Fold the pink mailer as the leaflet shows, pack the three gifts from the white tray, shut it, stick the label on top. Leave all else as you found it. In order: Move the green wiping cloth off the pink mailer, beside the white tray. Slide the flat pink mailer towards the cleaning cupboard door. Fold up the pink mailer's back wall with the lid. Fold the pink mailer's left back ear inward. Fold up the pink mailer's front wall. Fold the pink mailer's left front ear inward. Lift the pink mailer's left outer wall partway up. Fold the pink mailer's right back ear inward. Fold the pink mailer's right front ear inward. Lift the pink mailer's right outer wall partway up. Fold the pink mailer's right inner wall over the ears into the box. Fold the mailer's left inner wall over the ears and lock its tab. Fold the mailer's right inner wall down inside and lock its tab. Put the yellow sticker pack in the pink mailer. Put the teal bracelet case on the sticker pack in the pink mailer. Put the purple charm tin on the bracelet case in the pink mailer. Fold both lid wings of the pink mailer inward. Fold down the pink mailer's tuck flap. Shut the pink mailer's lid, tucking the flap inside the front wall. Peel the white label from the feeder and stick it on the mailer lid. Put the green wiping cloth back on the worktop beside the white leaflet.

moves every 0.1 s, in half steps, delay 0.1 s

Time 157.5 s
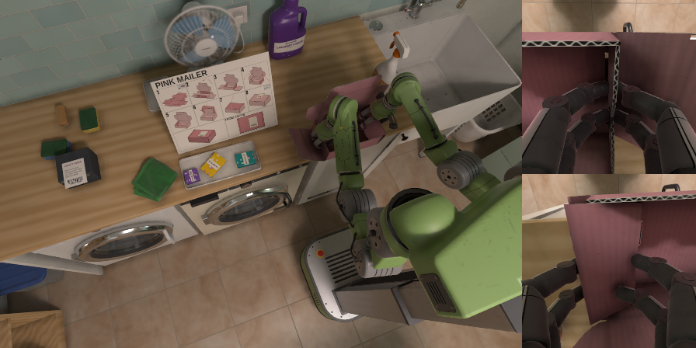C568 R618760415491599511405495469047t518469647i518532647m482514639r482469646e664715344 L570769396492600505405494470000t519508645i518494646m482495646r482509646e582723317

Rt500521494i500471490m500483496r500529490 Li498512495m498512494r498487494
Rt500509498i500487497m500492499r500513497 L501506496i498512495m498512494r498487494
R504508495t499500500i500501500m500500501r500499500 L501508496i498512495m498512494r498487494
R502506494499502497500t500499500m500501500 L501510496i498512495m498512495r498487495
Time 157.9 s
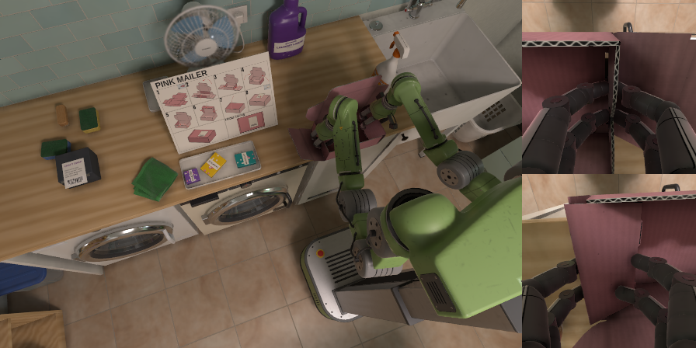C568 R618760415491599511405495469047t518469647i518532647m482514639r482469646e664715344 L570769396492600505405494469000t519508645i518494646m482495646r482509646e582723317

R501504496497500501500 Li498512495m498512495r498487495
R501502498498498506500e503512503 L501512496i498512495m498512495r498487495e500502500
R499500497499496510500e501510503 L501514496i498512495m498512495r498487494e501506496
R499500497500496513500 Li498512495m498511495r498486494
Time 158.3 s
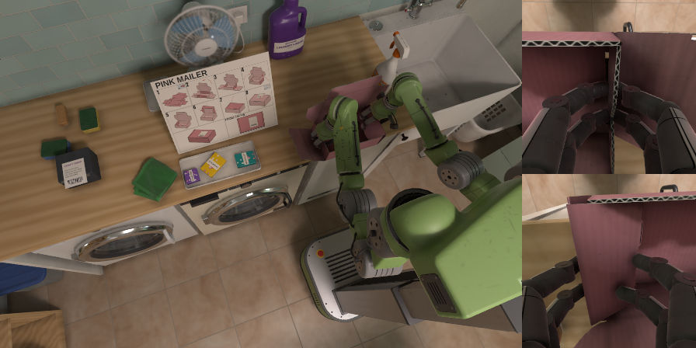C568 R618760414489599510405493468051t518467647i518533647m482515639r482466647e664717344 L570769396492599506405494469000t519508645i518494646m482495646r482509646e582723317

R498500499500496513500r500503500 Li498512495m498511495r498486494
R496502499500496513500t500502500 Li498512495m498512494r498487494
R496502501499496515500r500504500 Li498512495m498512494r498487494
R496500501500498511500t500503499 Li498512495m498512494r498487494
